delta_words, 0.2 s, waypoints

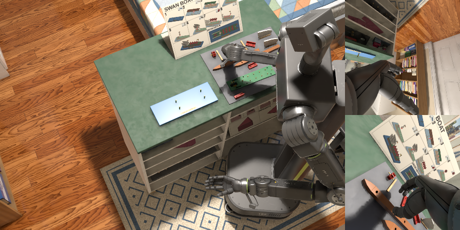R 241 1787 1222, 23 97 11, -43 0 90, 35, tips 13 15 104, 20 63 105, 5 63 105, -8 34 56, -18 32 50. L 120 1652 471, -91 -28 -31, 41 -72 -56, 81, tips 13 10 103, 18 -89 104, 3 -90 105, -11 -90 102, -24 -88 86. Base. Camera 1866, -2 90 44, 100 3 0

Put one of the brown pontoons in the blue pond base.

R down 2 open 1t500500500m500500500r500499500l500500500 L right 0t500500500i500500500m500500500l500500500 B500500500
